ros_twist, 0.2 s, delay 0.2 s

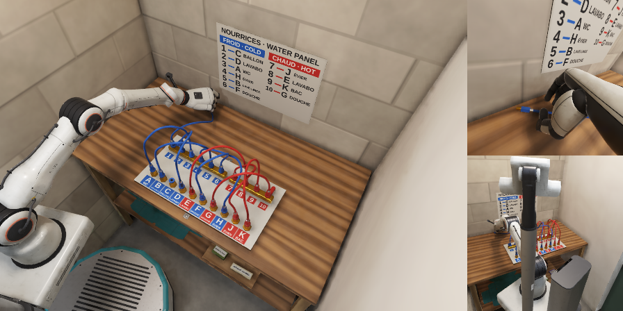R 921 -305 52, 46 4 -89, 38 -91 16, 10, tips 24 44 154, 25 89 157, 9 61 105, -14 57 93, -31 55 84. Base. Camera -133 -710 1124, 58 14 -80, 24 -97 0

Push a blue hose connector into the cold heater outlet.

twist: {linear: {x: 0.016, y: 0.009, z: -0.019}, angular: {x: 0.02, y: -0.02, z: -0.01}}
gripper: {position: 0.010}
thumb: {thumb_x: 0.000, thumb_y: 0.000, thumb_z: 0.000}
index: {index_x: 0.000, index_y: 0.000, index_z: 0.000}
middle: {middle_x: 0.000, middle_y: 0.000, middle_z: 0.000}
ring: {ring_x: 0.000, ring_y: 0.000, ring_z: 0.000}
little: {little_x: 0.000, little_y: 0.000, little_z: 0.000}
cmd_vel: {linear: {x: 0.000, y: 0.000}, angular: {z: 0.00}}
